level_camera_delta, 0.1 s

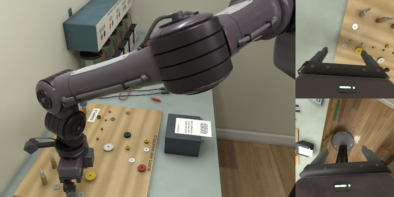R 460 313 857, 0 100 0, 95 0 30, 110. L -169 570 427, 0 100 0, -3 0 100, 110. Base. Camera 635, 1 58 82, 100 -1 0

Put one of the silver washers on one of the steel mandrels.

R500500500500500500500 L499518500500500501460 B500500500
